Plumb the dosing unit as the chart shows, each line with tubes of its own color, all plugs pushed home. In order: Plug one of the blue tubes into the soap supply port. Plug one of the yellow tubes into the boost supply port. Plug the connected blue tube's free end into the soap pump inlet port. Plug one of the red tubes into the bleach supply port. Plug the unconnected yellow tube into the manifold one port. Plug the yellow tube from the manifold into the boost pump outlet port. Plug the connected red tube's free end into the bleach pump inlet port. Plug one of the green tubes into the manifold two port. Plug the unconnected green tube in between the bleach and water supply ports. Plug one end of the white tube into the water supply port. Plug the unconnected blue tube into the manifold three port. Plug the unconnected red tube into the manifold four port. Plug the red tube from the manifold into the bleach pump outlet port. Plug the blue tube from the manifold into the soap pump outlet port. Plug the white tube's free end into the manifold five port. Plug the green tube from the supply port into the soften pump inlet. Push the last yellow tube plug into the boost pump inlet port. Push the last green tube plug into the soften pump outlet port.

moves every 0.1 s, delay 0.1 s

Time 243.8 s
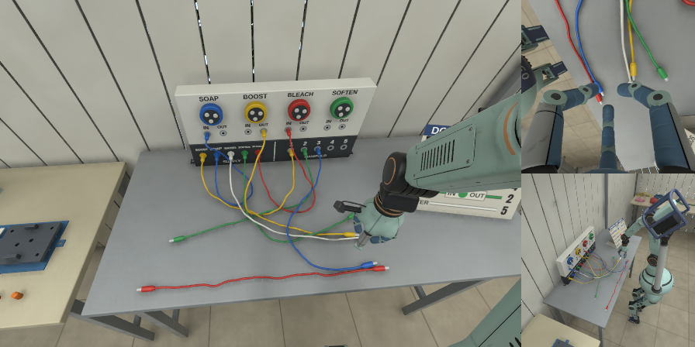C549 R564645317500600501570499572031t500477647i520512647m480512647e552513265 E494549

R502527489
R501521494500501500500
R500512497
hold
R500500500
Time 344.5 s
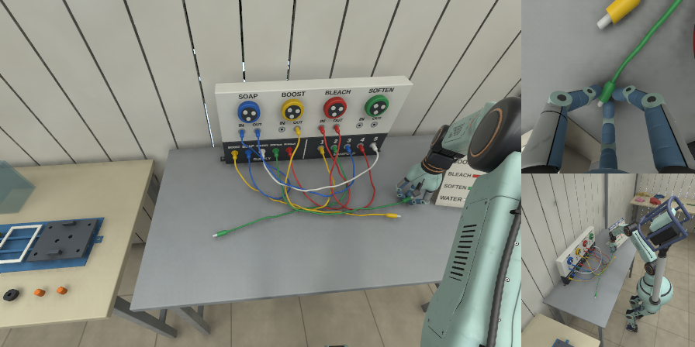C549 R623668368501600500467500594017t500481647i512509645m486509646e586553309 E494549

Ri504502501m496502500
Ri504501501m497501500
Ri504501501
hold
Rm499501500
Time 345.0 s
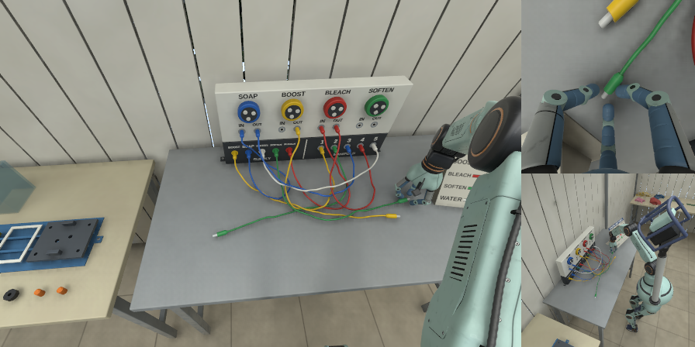C549 R623667368501600500467500594027t500478646i518511646m481511646e586552309 E494549

R500499500
R500493500500503500500i501500501
R499487500500507500500
R497488499500513500500
R496492498500517500500
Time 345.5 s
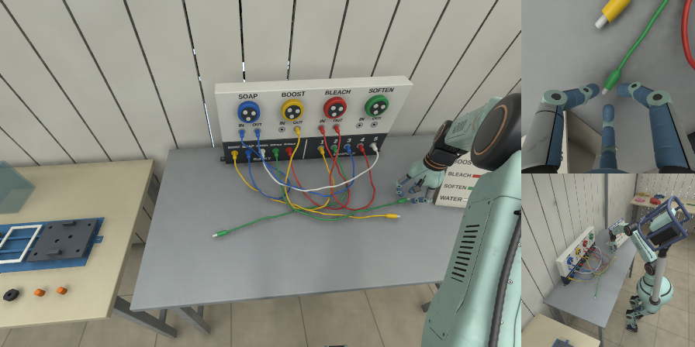C549 R623664368501600500471500596029t500477646i520512647m481512646e585551308 E494549

R496495499500518501500
R496495499500518501500
R496496498500519500500
R495497498500519500500
R495497499500518500500
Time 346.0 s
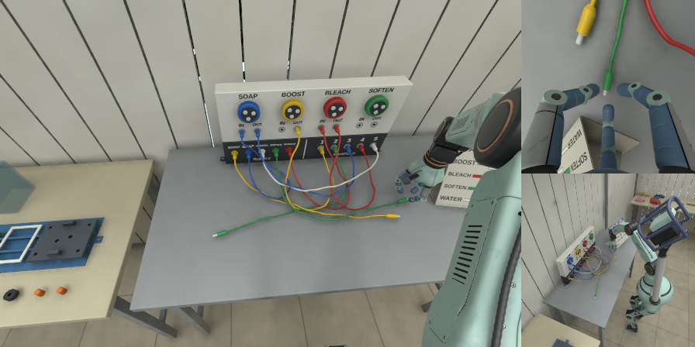C549 R621661367500600500505500600029t500477646i520512647m480512646e584548306 E494549

R495497499500518500500
R495498499500518500500
R495498498500518500500
R495498498500519500500
R494498498500519501500
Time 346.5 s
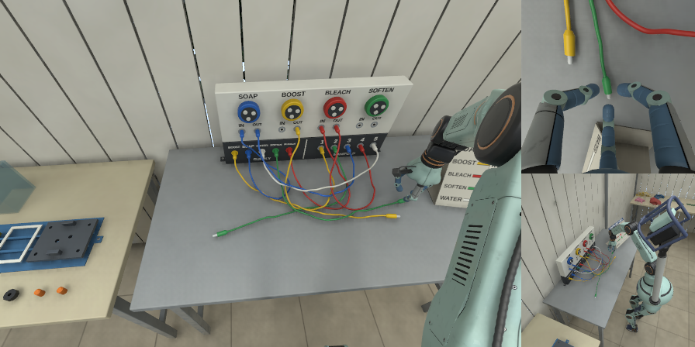C549 R618659367501600500542500591029t500477646i520512647m480512646e582546306 E494549

R492498498500518501500
R492497498500516500500
R495498499500510500500
hold
R500500500500501500500
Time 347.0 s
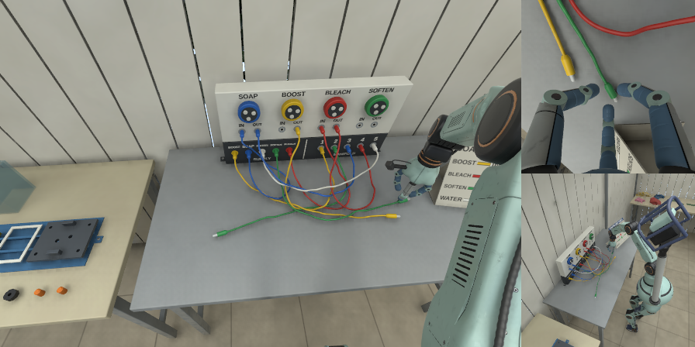C549 R615658366500600499565500576029t500477646i520512647m480512646e580544305 E494549

hold
R500500500
R500502499
R496507496500502500500
R492513493500504500500
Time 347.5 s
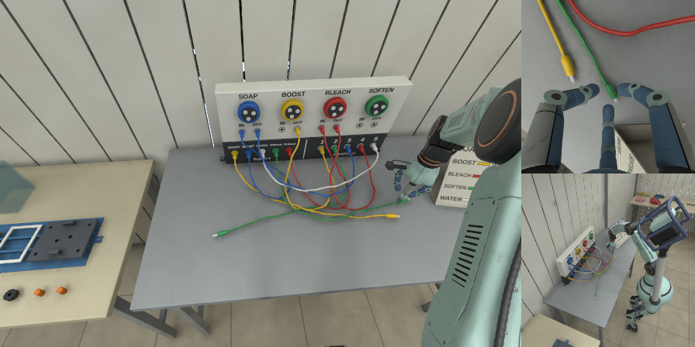C549 R615659365500600499565500576029t500478646i520512647m480512646e580544305 E494549

R492516493501504500500
R493517495501504500500
R496515497
R498512499500501500500
R499507500
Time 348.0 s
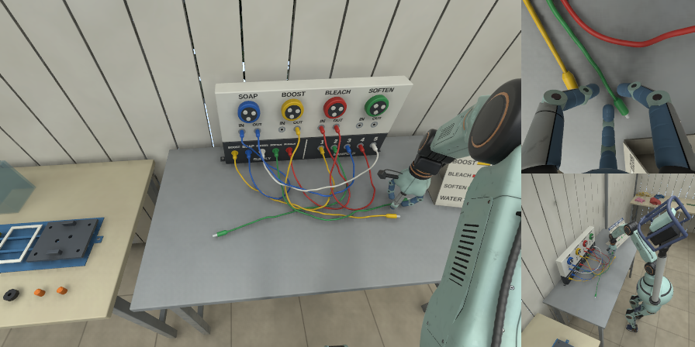C549 R611667362500600500570500571029t500477646i520512647m480512646e580545306 E494549

hold
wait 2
Rt500504501i495497500m503498501
R500501499
Rt500505500i495497500m504497500
R501502499t500506500i495497500m505497500
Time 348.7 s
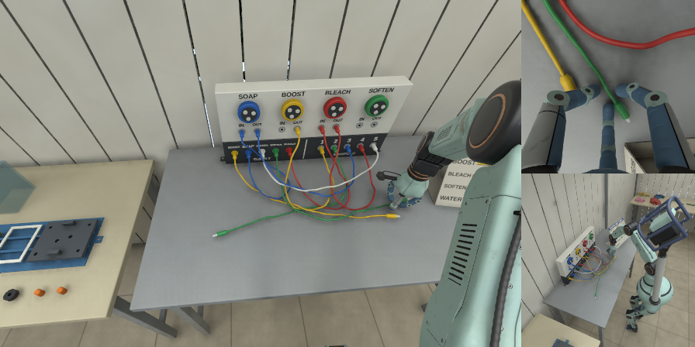C549 R611668362500600500570500571026t500479647i518510647m482511647e580546306 E494549

Rt500506500i495497500m505497500
R501502500t500505500i495497500m505497500
R502502501t500506500i495497500m505497500
Rt500506500i495497500m505497500
Rt500506499i494497499m506497499
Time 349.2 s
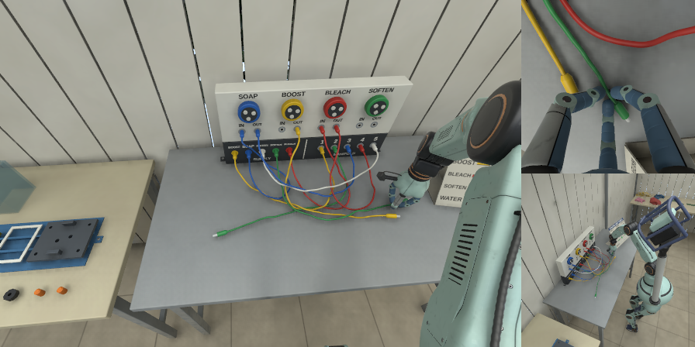C549 R612668362500600500570500571010t500487647i511506647m488507647e580546307 E494549

R502503501t500504499i493496499m507496499
Rt500503498i497498498m507496498
R502503500t500506497i494497497m506497497
R502501500t500512495i487494493m512494493
R501499500t500517492i480490488m517491488
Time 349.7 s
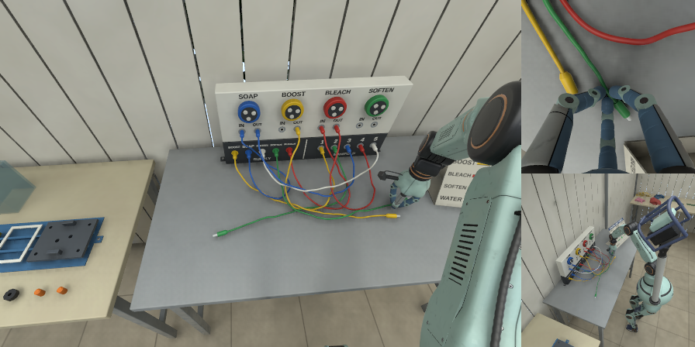C549 R612668363500600500570500571007t500488648i510505648m490504648e581546307 E494549

R500494500t500517491i479489486m519490487
R500489500
R500485500
R500484500i480489487
R500490500
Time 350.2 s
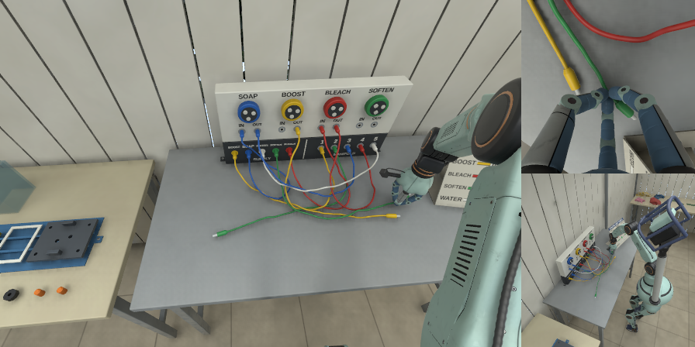C549 R612665362500600500570500571001t500492647i509504648m493503647e580544305 E494549

hold
R500499501
hold
hold
R500493500
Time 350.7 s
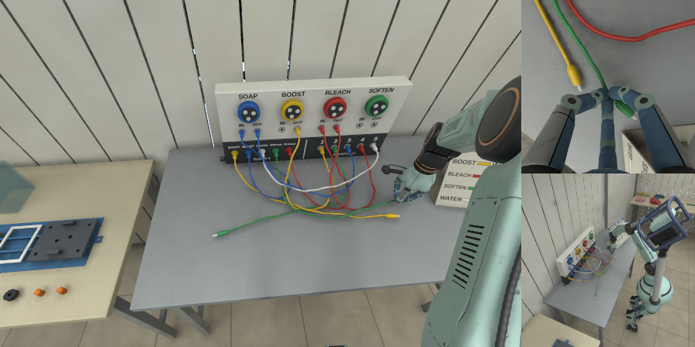C549 R612661363500600500570500571001t500492647i509504648m493503647e579543304 E494549

R499483501
R496472504500496500500
R493465507500490499500
R492464509500485499500
R491467509501483499500
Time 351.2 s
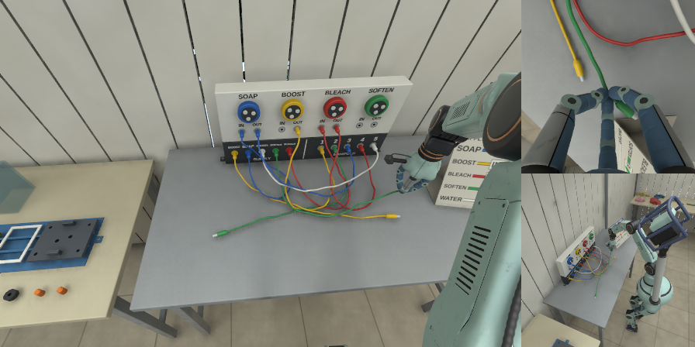C549 R610648365501600501563499578001t500492647i509504648m493503646e576538301 E494549

R491471509501482498500
R491473510501482498500
R490476511501482499500
R490478511501482499500
R489482513501482499500
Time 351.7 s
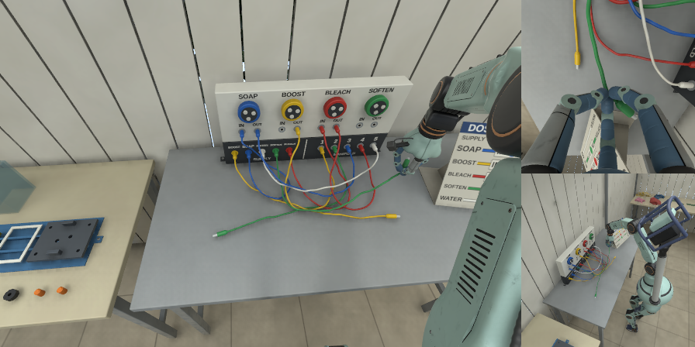C549 R605633370503600504533496594001t500492647i509504648m493503646e571533297 E494549

R486485516502481499500
R484491518502481500500
R483494519502482500500
R482495519502482499500
R482493520502482499500
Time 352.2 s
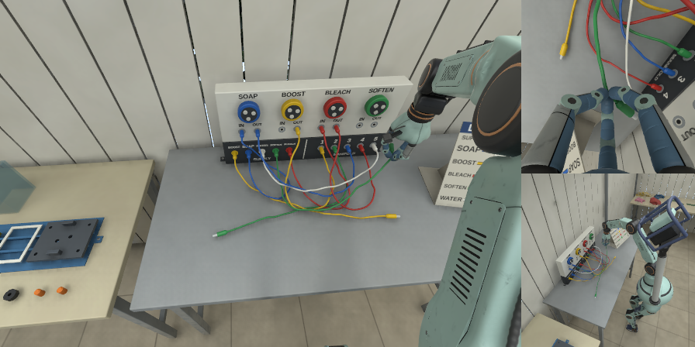C549 R597627380502600508499492600001t500492647i509504648m493503646e568533298 E494549

R482495524502482500500
R485500528502483500500
R488507530502485500500
R492514530501488500500
R495517525501492500500
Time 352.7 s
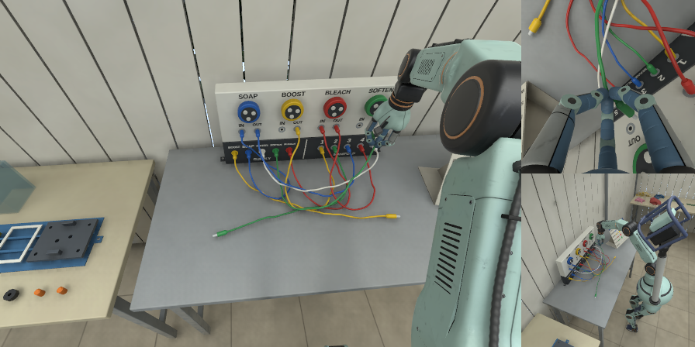C549 R589627392500599511470489595001t500492647i509505648m493503646e566539305 E494549

R498515520
R499509512
hold
hold
hold
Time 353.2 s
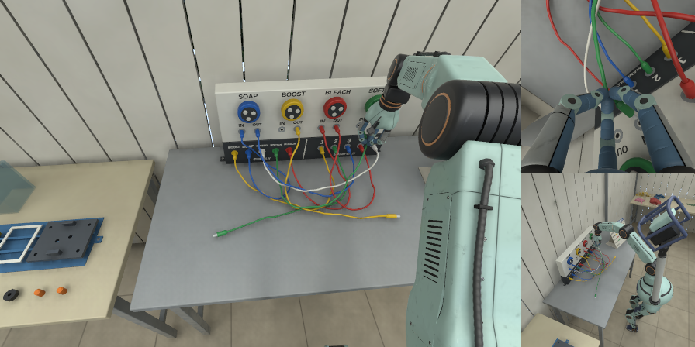C549 R587633401499599512463489592001t500492647i509505648m493503646e567548312 E494549

hold
R500500504500502501500
R499500508500504501500
R499501509
R499501508500501500500
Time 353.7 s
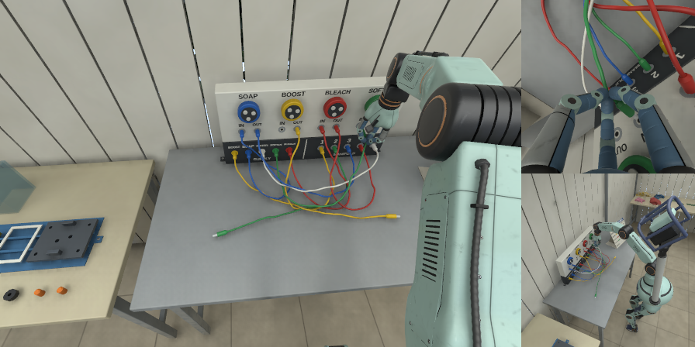C549 R587633403499599512467488594001t500492647i509505648m493503646e567550313 E494549

R500501506
R501502504
R501502504
R501502504501501500500
R500500503504501501500
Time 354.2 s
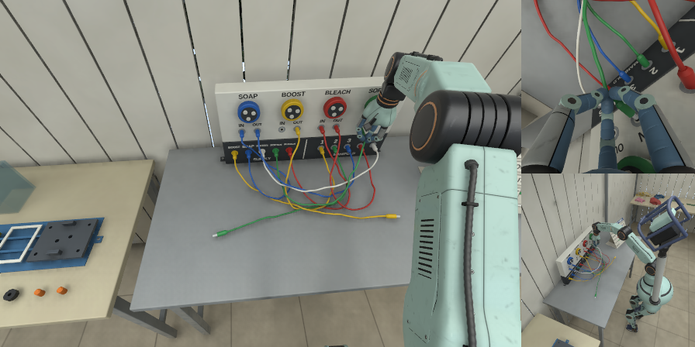C549 R587634406499599512467488594001t500492647i509505648m493503646e568553316 E494549

R499498501506502501500
R499496500507503501500
R499496500507502501500
R500496501508502501500
R500496501507503501500
